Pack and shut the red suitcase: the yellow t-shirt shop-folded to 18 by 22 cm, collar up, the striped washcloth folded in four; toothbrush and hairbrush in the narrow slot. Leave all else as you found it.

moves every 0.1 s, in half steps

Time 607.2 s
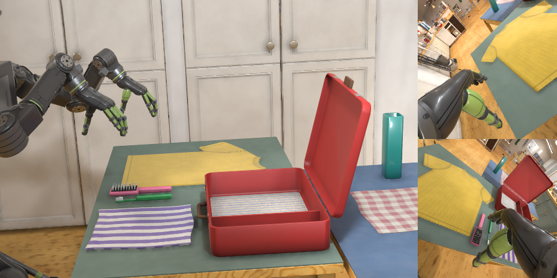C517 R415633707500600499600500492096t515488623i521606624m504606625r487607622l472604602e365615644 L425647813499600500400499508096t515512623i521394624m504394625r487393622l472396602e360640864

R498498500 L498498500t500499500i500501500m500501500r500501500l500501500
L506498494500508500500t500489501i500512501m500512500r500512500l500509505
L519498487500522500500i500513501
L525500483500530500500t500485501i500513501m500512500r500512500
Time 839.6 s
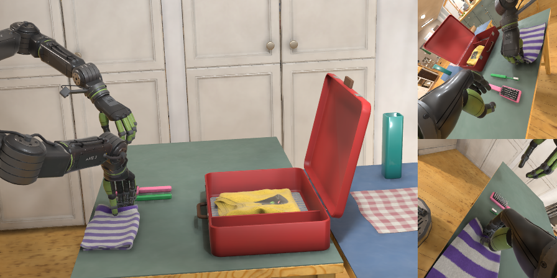C517 R428673655501600496494504600005t515533626i521554627m503554626r487548622l472550609e398608568 L423642706507600500422506562030t515476624i521431625m504430625r488430622l472428609e346568765

Rm501493499
Rt501520494i499489496m501496497
Rt503533487i498481492m501493495
Rt505543479i497476489m501490493
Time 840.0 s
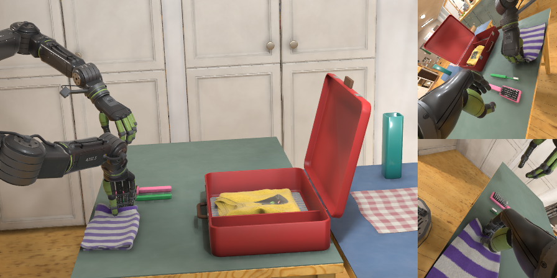C517 R428673654500600496494504600004t515533625i522553626m504552626r487547622l472549609e397608567 L424642706507600500422506562030t515476624i521431625m504430625r488430622l472428609e346568765

R499496496
R499486496502500500500
R497480495504500501500
R497478493504500499500i497476488
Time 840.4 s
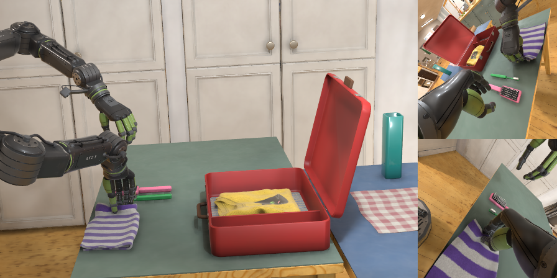C517 R428671654500600498494502600001t515537625i521552626m505553626r487547622l472549609e397608566 L424642706507600500422506562030t515476624i521431625m504430625r488430622l472428609e346568765

R499478494504500499500
R499476496504500501500
R498478491504500501500e502488488
R499480485504500501500
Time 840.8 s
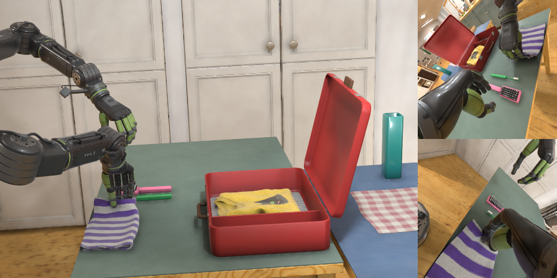C517 R428667653500600500494500600001t516537625i522552626m505554626r487547622l472549609e397606563 L424642705507600500422506562030t515476624i521431625m504430625r488430622l472428609e346568765

R499480484504500501500
R499480484504500501500
R499478485506500499500
R499480485
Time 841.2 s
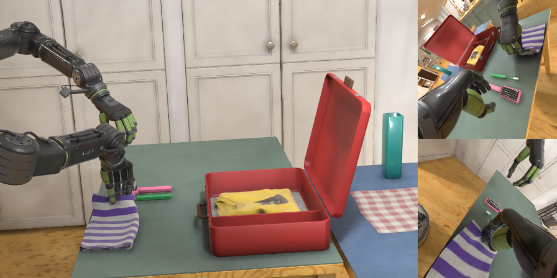C517 R428663650500600504494496600001t516537624i522553626m505554626r487547622l472549609e397605559 L424642705507600500422506562030t515476624i521431625m504430625r488430622l472428609e346568765

R499482484504500501500
R501482486504500501500
R500488490504500501500
hold
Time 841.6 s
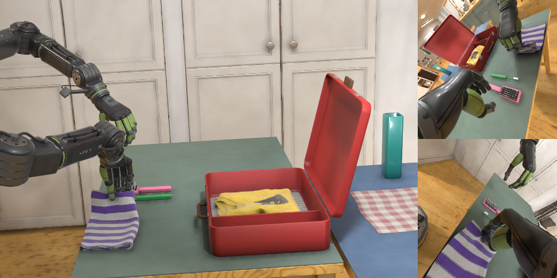C517 R429660648500600506494494600001t516537624i522553626m505554626r487547622l472549609e396604555 L424642705507600500422506562030t515476624i521431625m504430625r488430622l472428609e346568765

hold
hold
R498492489502500500500
R498486479506500499500
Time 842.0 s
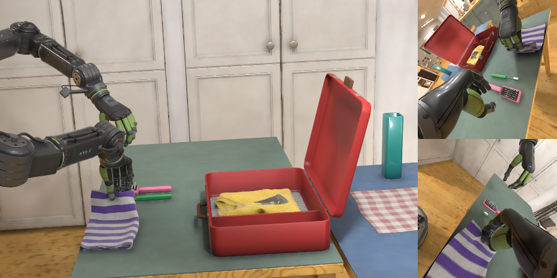C517 R429659647499600507494493600001t516537624i522553626m505554626r487547622l472549609e396604555 L424642706507600500422506562030t515476624i521431625m504430625r488430622l472428609e346568765

R499484473508500500500
R501484476508500502500
R501484476506500501500
R499484475506500501500
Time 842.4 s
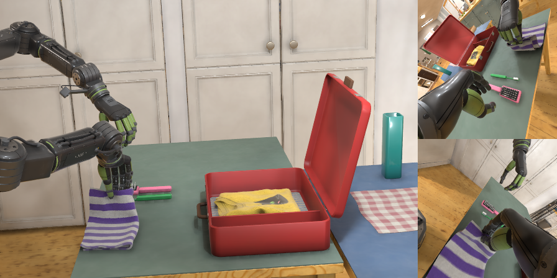C517 R429656642499599513494487599001t516537624i522553626m505554626r487547622l472549609e393604549 L424642705507600500422506562030t515476624i521431625m504430625r488430622l472428609e346568765

R499484475506500499500
R499484475508498500500
R501488474508500502500
R501494474508500502500
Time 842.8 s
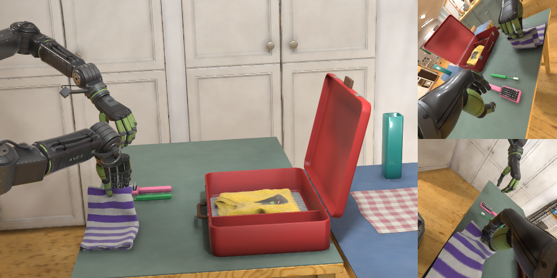C517 R429653637499598518494482598001t516538624i522553626m505554627r487547622l472549609e390605544 L424642705507600500422506562030t515476624i521431625m504430625r488430622l472428609e346568765

R501496474508500500500
R499496473508500500500
R499494473508500502500e488498479
R499496473508500502500
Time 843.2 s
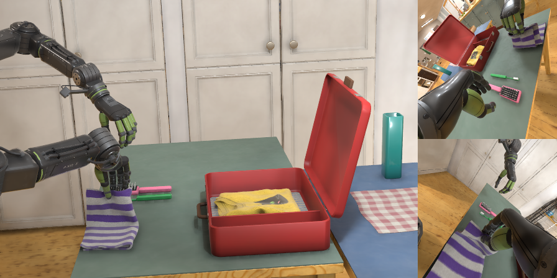C517 R429652632498597524494476597001t516538624i522553626m505554627r487547622l472549609e387605539 L424642705507600500422506562030t515476624i521431625m504430625r488430622l472428609e346568765

R501496474508500500500
R499496473508500500500
R501500474508500500500
R501504476508500502500
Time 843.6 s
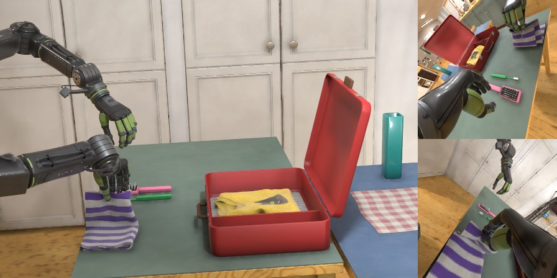C517 R430652627499595530494470595001t516538624i522553626m505554627r487547622l472549609e383607535 L424642705507600500422506562030t515476624i521431625m504430625r488430622l472428609e346568765

R501506474508500502500
R499506473508500500500
R499506475508500500500
R501506476508500500500
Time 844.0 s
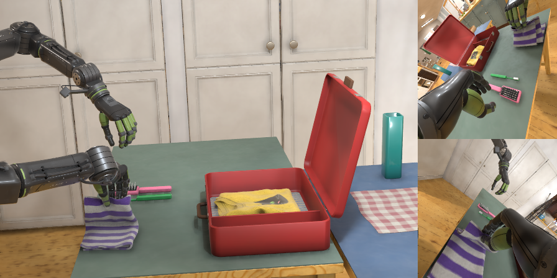C517 R430654622498594535494465594001t516538624i522553627m505554627r487547622l472549609e380609533 L424642705507600500422506562030t515476624i521431625m504430625r488430622l472428609e346568765

R501506476508500502500
R501506476508500502500
R499512475510500500500
R501516476510500500500
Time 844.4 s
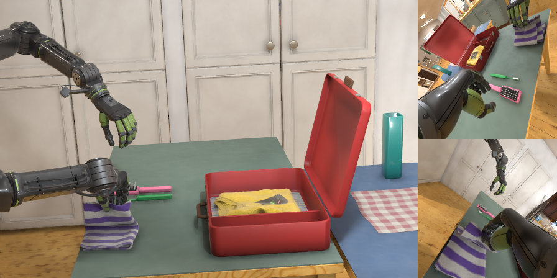C517 R430656617498591542495458591000t516538624i522553627m505554627r487547622l472549609e376611531 L424642705507600500422506562030t515476624i521431625m504430625r488430622l472428609e346568765

R500518478508500500500
R500518480508500500500
R500518480510500500500
R498516479510500502500
